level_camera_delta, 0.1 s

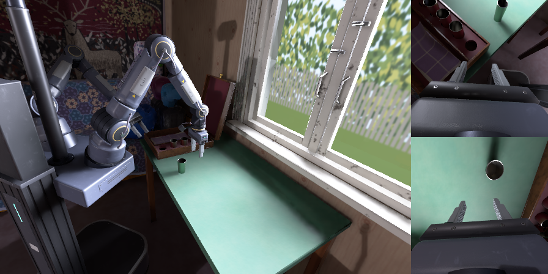R -10 536 904, 0 100 0, -55 0 84, 64. L -333 537 1081, 63 74 -23, -34 0 -94, 58. Base. Camera 669, 3 45 89, 100 -6 0

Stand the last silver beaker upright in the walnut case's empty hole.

R481506501500500500500 L461499537501500503503 B500500500
